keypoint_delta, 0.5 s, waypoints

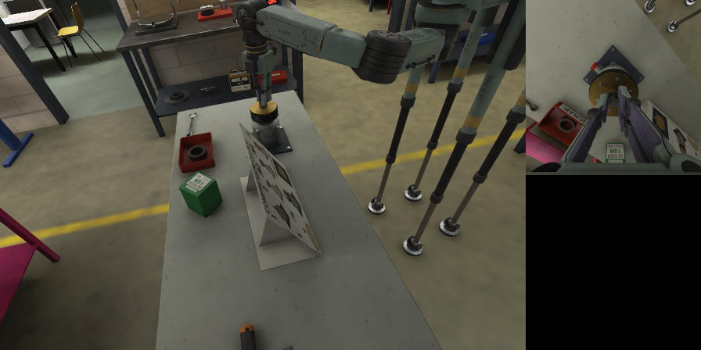R -51 449 836, 0 100 0, 80 0 -60, 15. Base. Camera 638, -8 69 72, 99 11 0

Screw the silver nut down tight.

R502500496533501507467500489 B500500500
